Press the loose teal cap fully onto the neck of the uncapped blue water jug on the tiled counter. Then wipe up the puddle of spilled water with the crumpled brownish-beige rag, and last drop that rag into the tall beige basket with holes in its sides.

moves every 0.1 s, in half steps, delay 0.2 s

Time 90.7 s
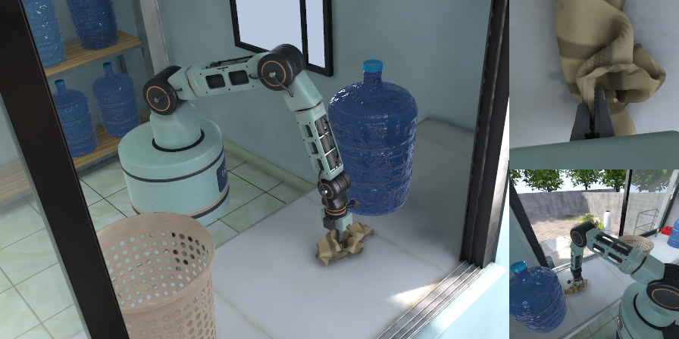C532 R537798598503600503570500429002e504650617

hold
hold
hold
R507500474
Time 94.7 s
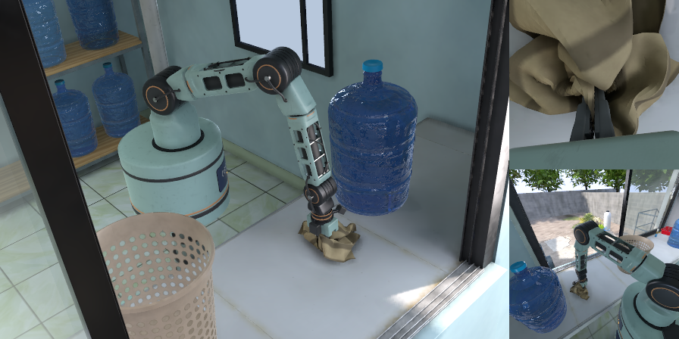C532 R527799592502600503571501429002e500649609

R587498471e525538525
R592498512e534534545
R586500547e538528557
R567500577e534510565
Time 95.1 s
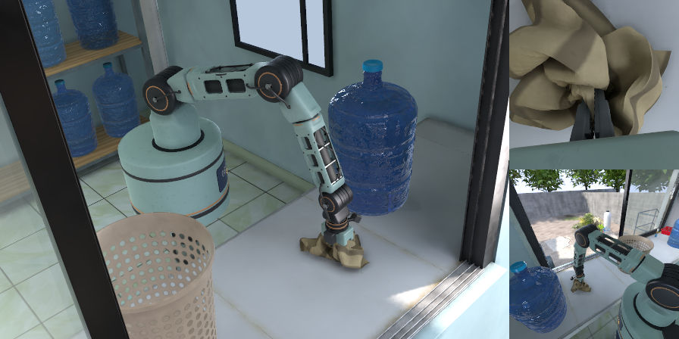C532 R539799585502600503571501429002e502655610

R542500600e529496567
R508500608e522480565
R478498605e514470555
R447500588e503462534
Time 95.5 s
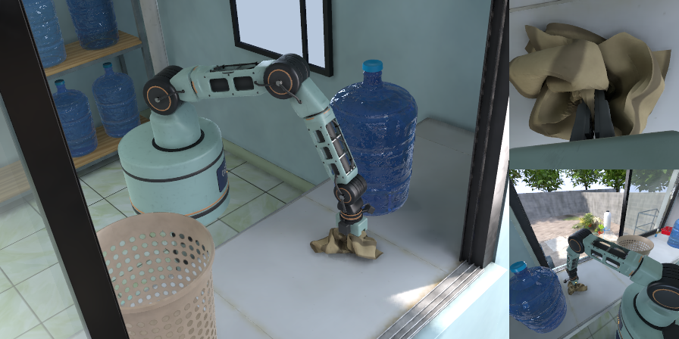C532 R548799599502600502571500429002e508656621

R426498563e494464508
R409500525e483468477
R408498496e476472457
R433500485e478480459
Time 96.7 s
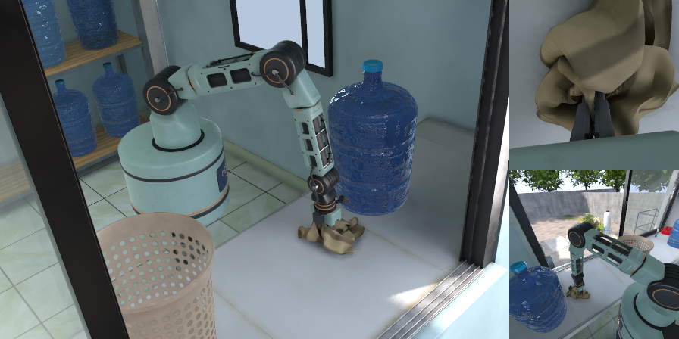C532 R529799608502600502571500429002e505648619

R477430465
R470408455
R464392449
R462382443e440398488
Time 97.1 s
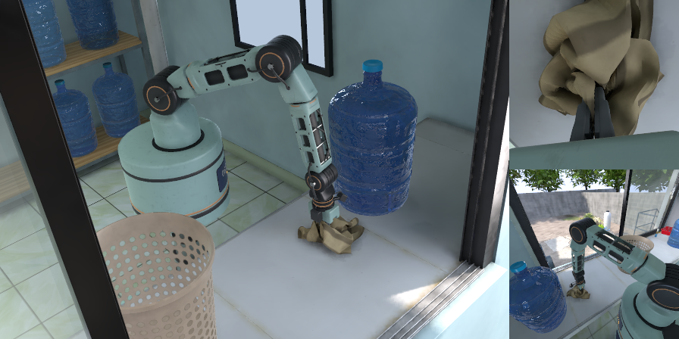C532 R527790604502600502571500429002e500639617

R460376440e434398493
R460374438500502500500e430398499
R458372438
R458372438
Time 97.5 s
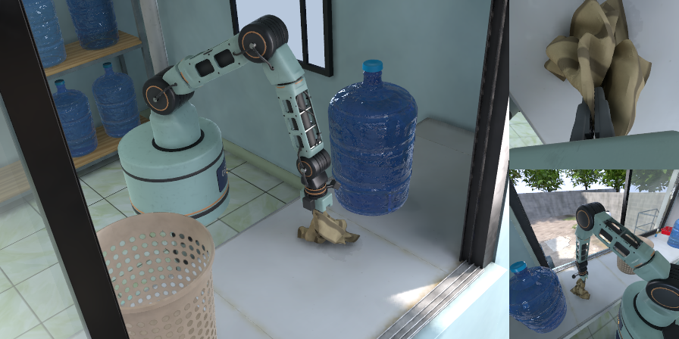C532 R521771595502600502570500429002e490623615

R458372438
R458374438500500502500
R458374438
R458374438
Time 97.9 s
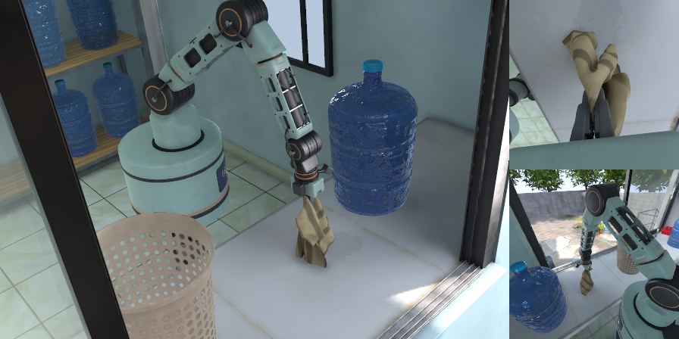C532 R514750585502600502570500429002e477608616

R458374438
R458372438
R458372438
R460372438e439454526
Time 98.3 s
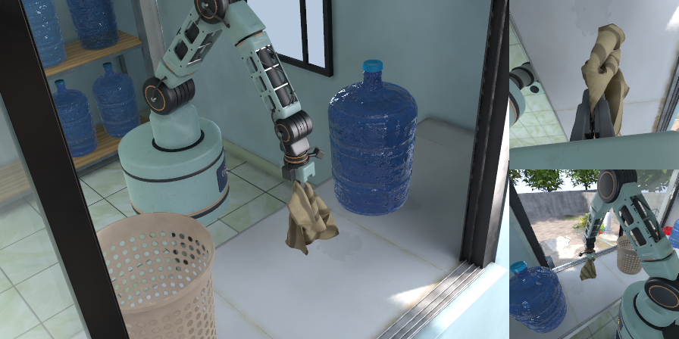C532 R507730575502600502570500428002e465597618

R458374438
R458374438
R458374438500502502500
R458372438
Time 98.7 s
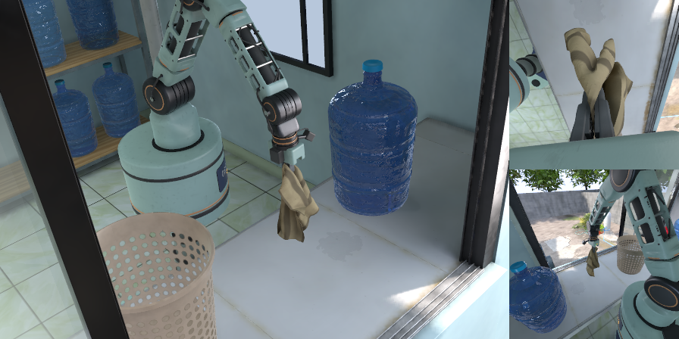C532 R501709565502600502570500428002e455590622

R460372438
R460374438
R456374438
R454376438
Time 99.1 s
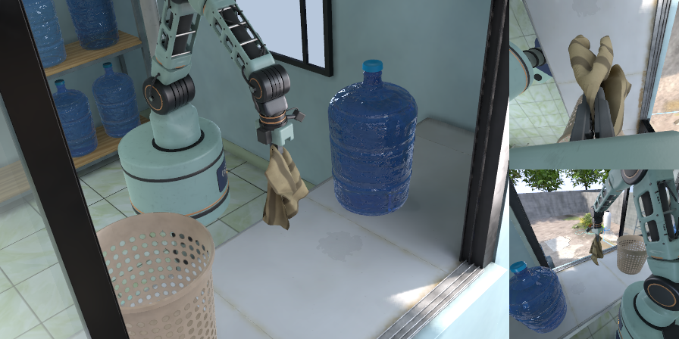C532 R495689555501600502569500428002e447586624

R444382436
R434390433498500500500
R419404431
R407416430
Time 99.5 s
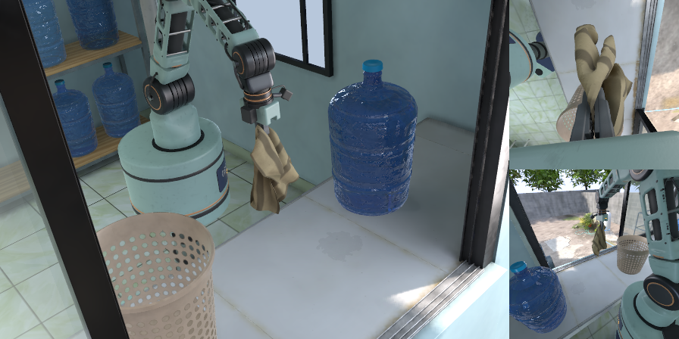C532 R486669544501600502569500428002e442585624

R393432432
R383450431
R374468435500502502500
R370486437
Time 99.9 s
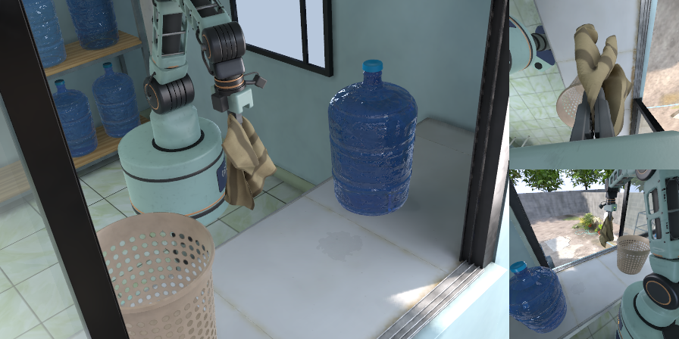C532 R470657533502600501569500428002e438585621

R370506439
R372526439
R380550443
R392572446
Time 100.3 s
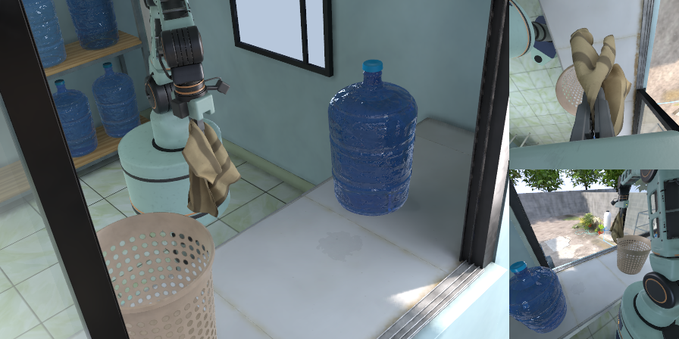C532 R449657523501600501568500427002e433586615

R410596453
R426614459
R441626468
R453632472
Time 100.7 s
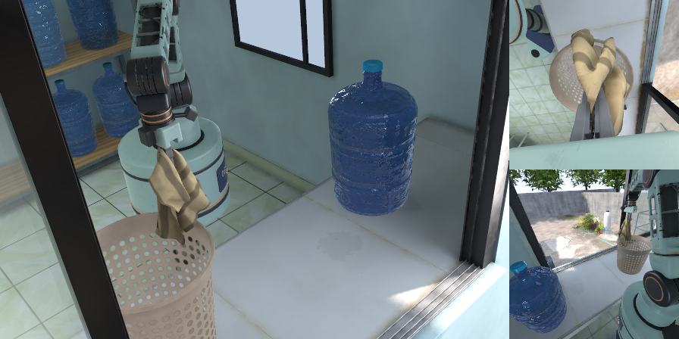C532 R434671515501600501568500427002e430591606

R463632477498502500500
R467626477
R473608481
R479586485
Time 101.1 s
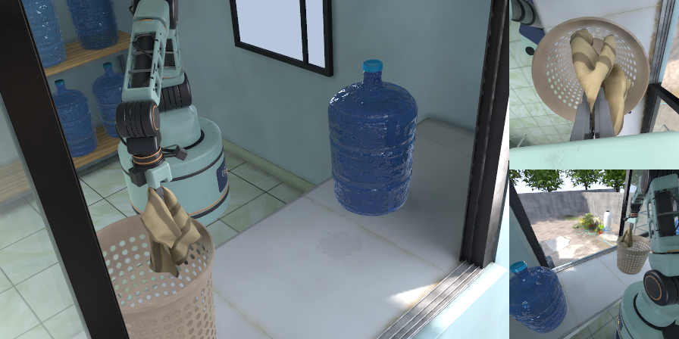C532 R426694510501600501568500427002e430596597

R486554491
R492526496
hold
hold
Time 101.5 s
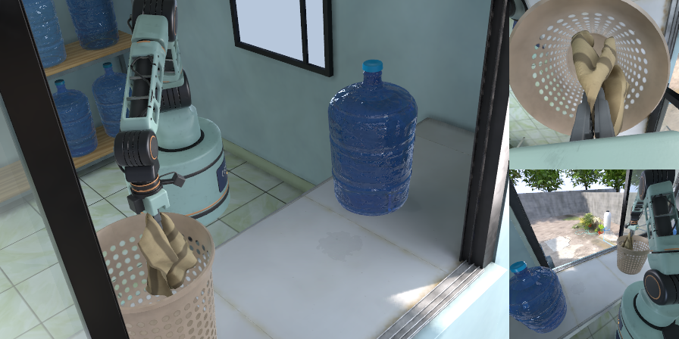C532 R424703508501600501568500426002e429600592

hold
hold
hold
hold
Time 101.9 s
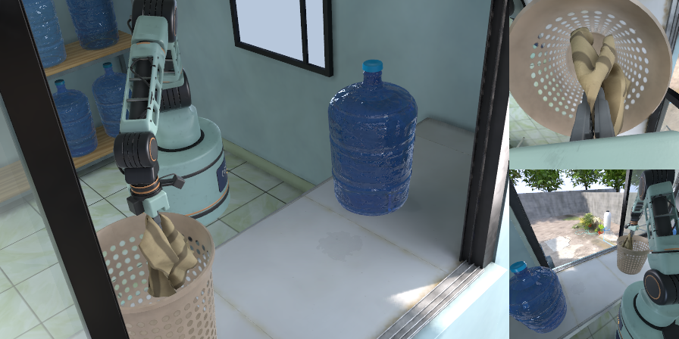C532 R424704508501600501568500426002e429600592

hold
hold
hold
hold
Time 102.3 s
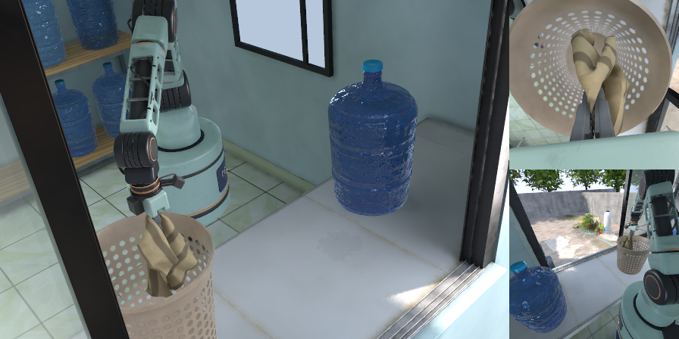C532 R424704508501600501568500426002e429600592

hold
hold
hold
hold
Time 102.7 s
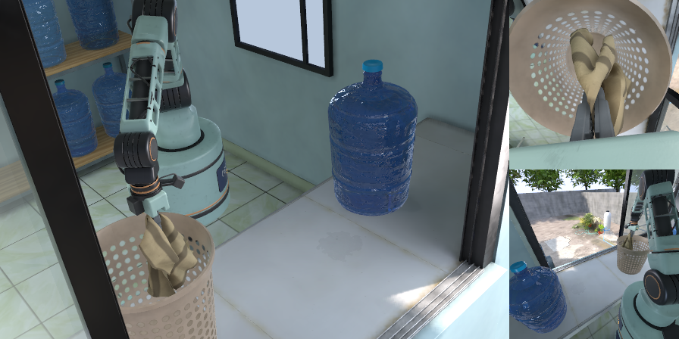C532 R424703508501600501568500426002e429600592

hold
hold
hold
hold
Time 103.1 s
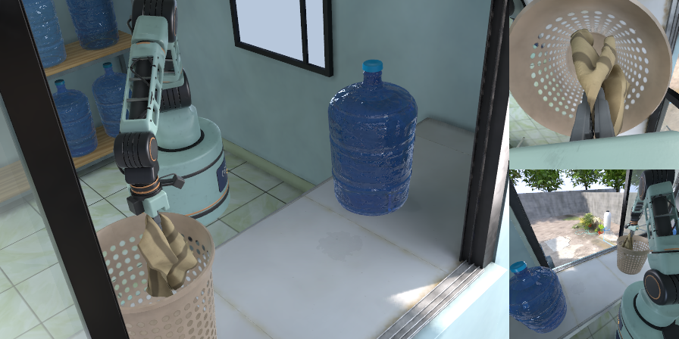C532 R424703508501600501568500426002e429600592

hold
hold
hold
hold
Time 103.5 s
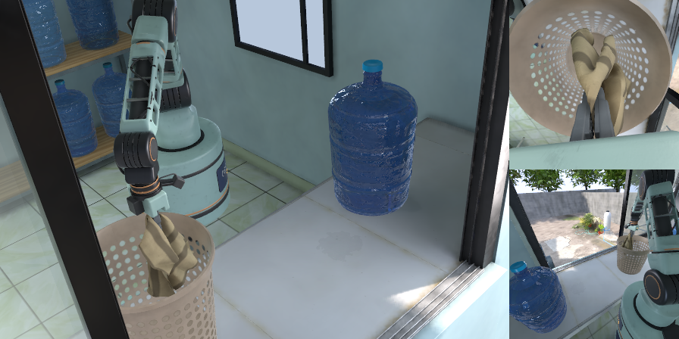C532 R424703508501600501568500426002e429600592

hold
hold
hold
hold
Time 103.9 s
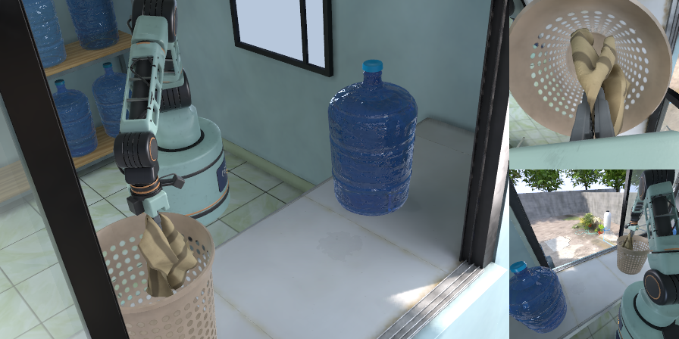C532 R424703508501600501568500426002e429600592

hold
hold
R500500500500500500540
R500500500500500500540
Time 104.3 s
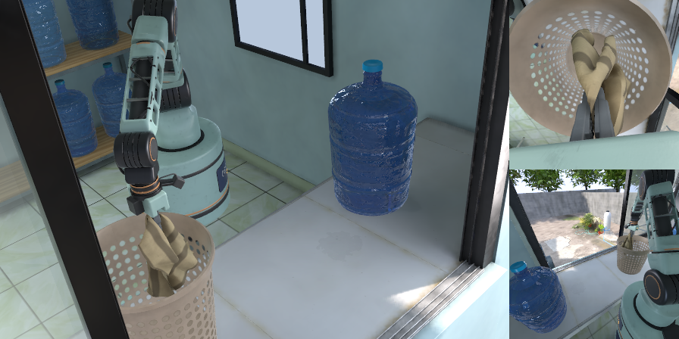C532 R424703508501600501568500426002e429600592

R500500500500500500540
R500498500500500500540
R498498502500500500540
R498498502500500500540
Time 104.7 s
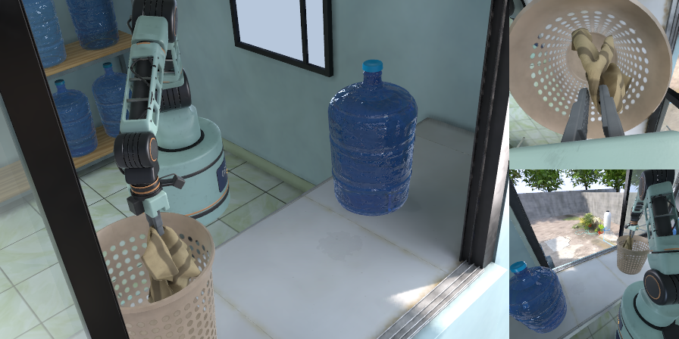C532 R424704508501600501568500426040e429601592

hold
R500500500
Re510500500
hold
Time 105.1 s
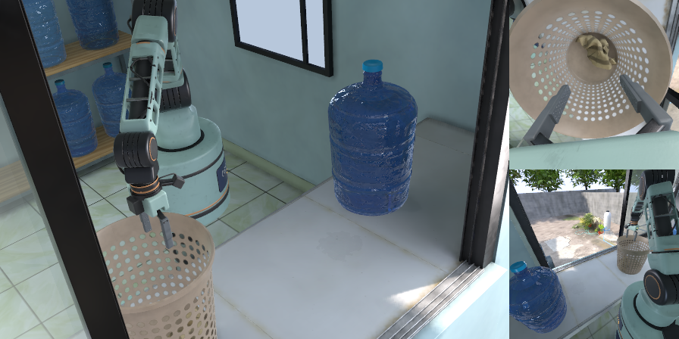C532 R424703509501600501568500426080e429600592

R500496500
R500476500
R500448500
R500416500
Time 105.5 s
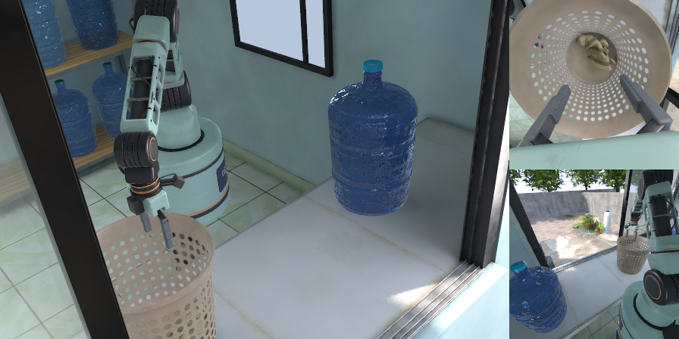C532 R424702508501600501568500426080e430600592

R500396502
R500398502
R498410500
R500442502
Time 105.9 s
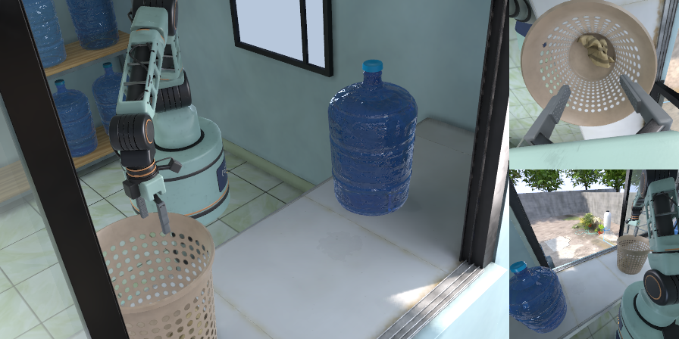C532 R424688508501600500568500426080e429596597

R500468500
hold
hold
hold
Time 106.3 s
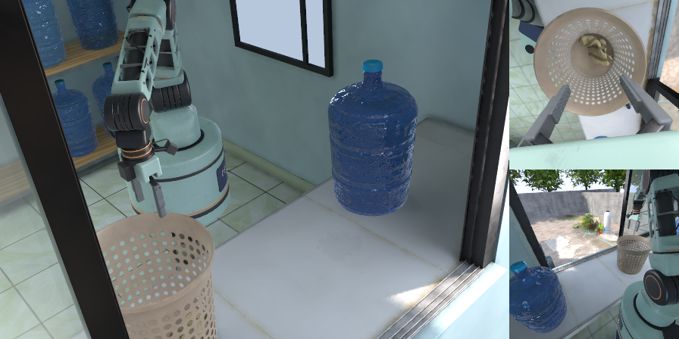C532 R424681508501600501568500426080e428595599

hold
hold
hold
hold
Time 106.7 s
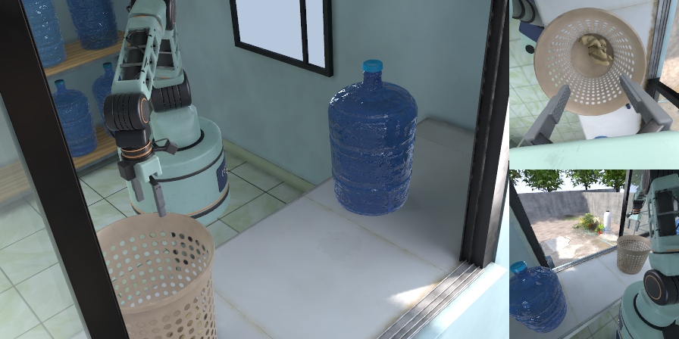C532 R424681508501600501568500426080e428595599

hold
hold
hold
hold
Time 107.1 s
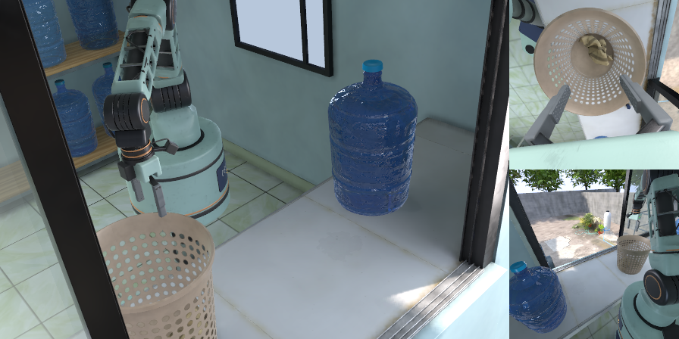C532 R424681508501600501568500426080e428595599

hold
hold
hold
hold
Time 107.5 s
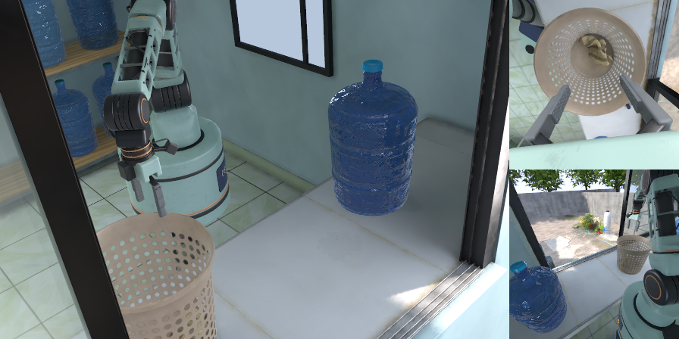C532 R424681508501600501568500426080e428595599

hold
hold
hold
hold
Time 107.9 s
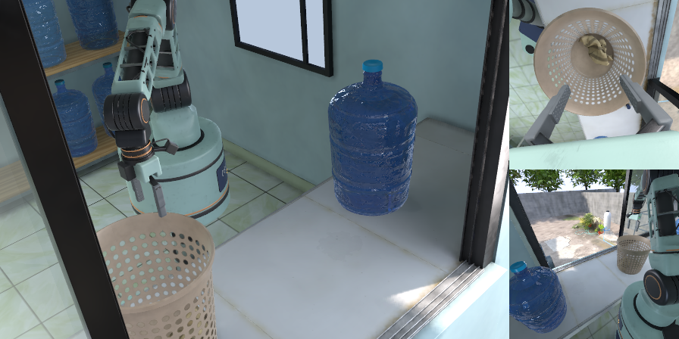C532 R424681508501600501568500426080e428595599

done
